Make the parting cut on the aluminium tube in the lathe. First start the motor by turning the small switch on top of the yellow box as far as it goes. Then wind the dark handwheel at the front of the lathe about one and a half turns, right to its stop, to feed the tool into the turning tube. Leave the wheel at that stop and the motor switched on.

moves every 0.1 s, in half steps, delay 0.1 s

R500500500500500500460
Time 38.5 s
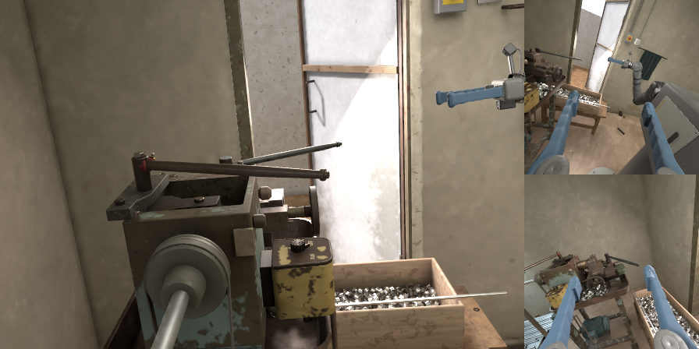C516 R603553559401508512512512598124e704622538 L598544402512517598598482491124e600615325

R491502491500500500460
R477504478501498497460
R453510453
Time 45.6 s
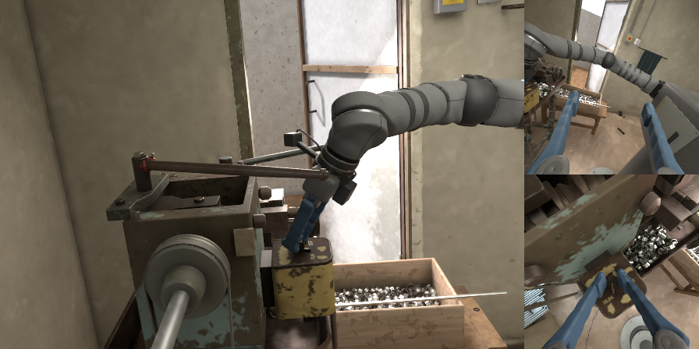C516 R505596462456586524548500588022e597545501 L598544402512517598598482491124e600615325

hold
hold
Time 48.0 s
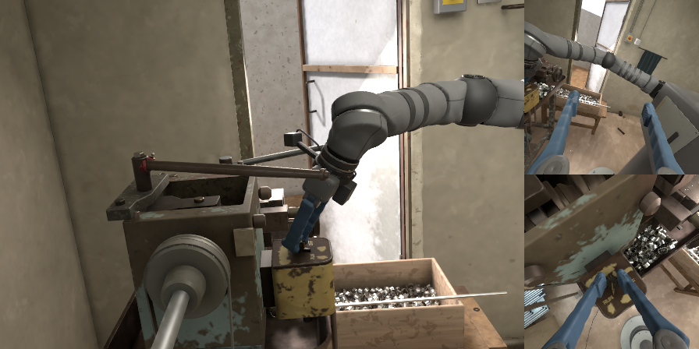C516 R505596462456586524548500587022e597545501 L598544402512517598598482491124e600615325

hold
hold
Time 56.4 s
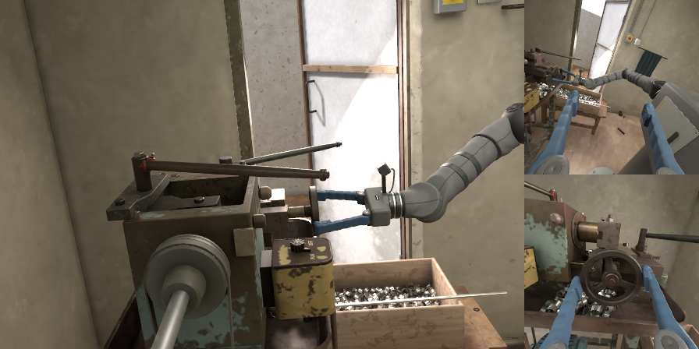C516 R518606529400500502502464593116e652572560 L598544402512518598598482491124e600615325

R495502504658502495500e476460495
R495502504658500495500e475460494
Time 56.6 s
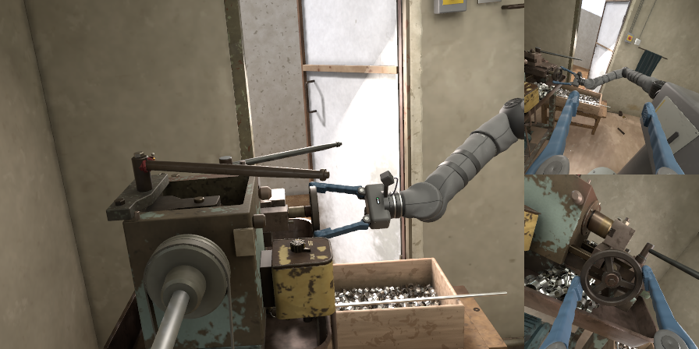C516 R518606529400500503502430571116e651569560 L598544402512518598598482491124e600615325

R495502504653500495500e474460492
R495502504630500497500e476464491
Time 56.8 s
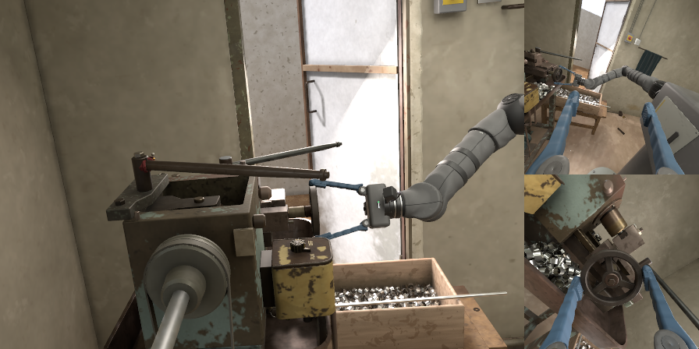C516 R518606529400500503501407537116e649566560 L598544402512518598598482491124e600615325

R495502504599502497510
R495502504563502498500
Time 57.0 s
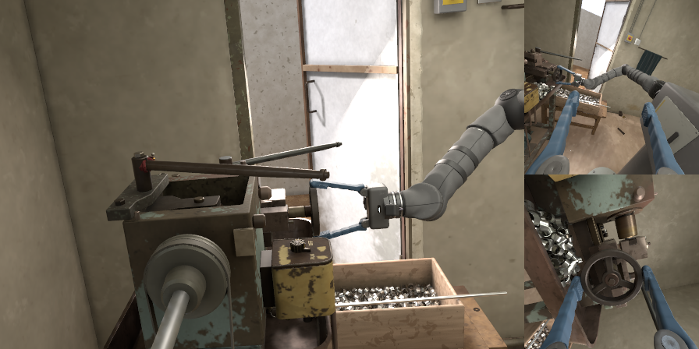C516 R518606529400500502500400499115e647563559 L598544402512517598598482491124e600615325

hold
hold
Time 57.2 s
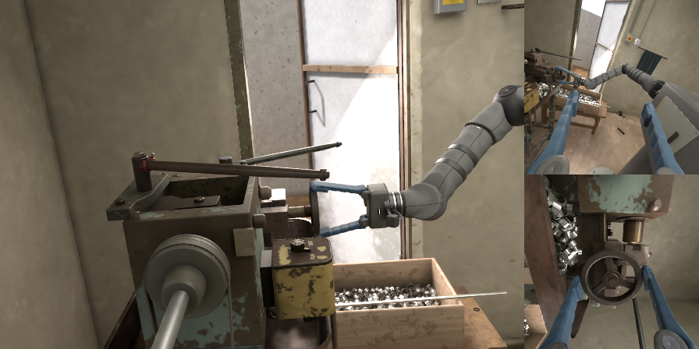C516 R518606529400500503499403478115e646561559 L598544402512517598598482491124e600615325

R497500497500500500500
R498498496474500501500
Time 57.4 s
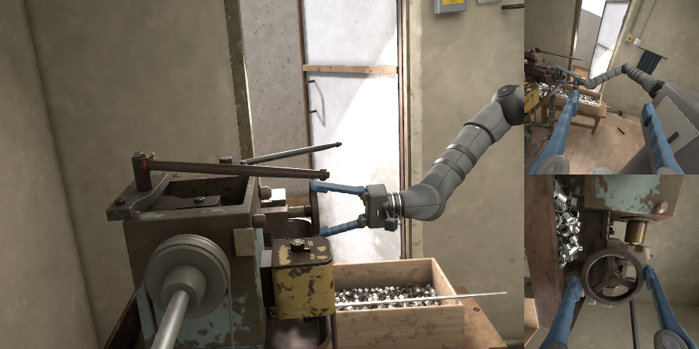C516 R518607530400500503499404472124e646561559 L598544402512518598598482491124e600615325

R499500498444500503500
R500500500406500505500
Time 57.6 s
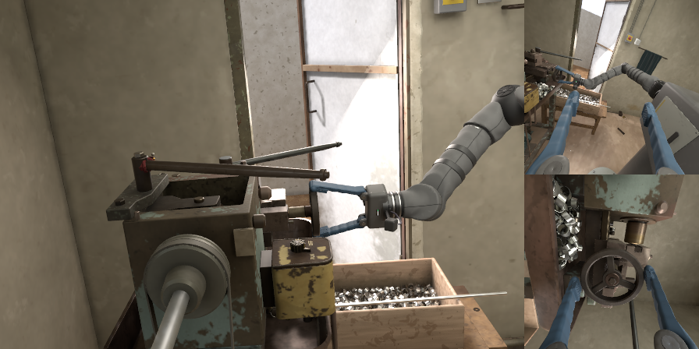C516 R518607529400500503499403475124e646561559 L598544402512518598598482491124e600615325

R502502499377500505500
R500500500357498505500e522538505
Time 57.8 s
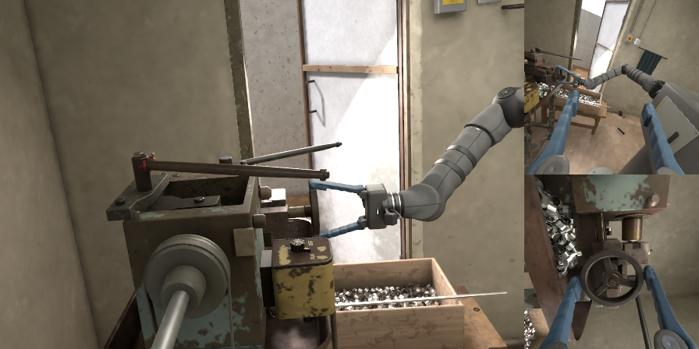C516 R518607529400500503500400494124e647563559 L598544402512517598598482491124e600615325

R501500502349498506500e522536505
R500500500345500506500e521536504
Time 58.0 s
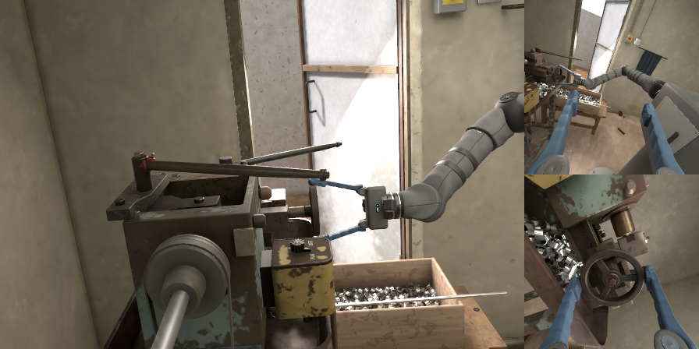C516 R518607529400500503501405530124e648566559 L598544402512517598598482491124e600615325

R500500500345500506500e521538502
R500498500345500506500e521540502
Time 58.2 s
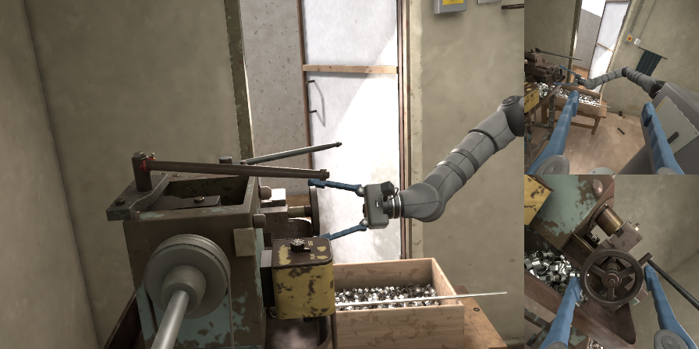C516 R517607529400500503502425566124e650569560 L598544402512517598598482491124e600615325

R501500502345500506500e520540500
R501500502345500506500e520540500
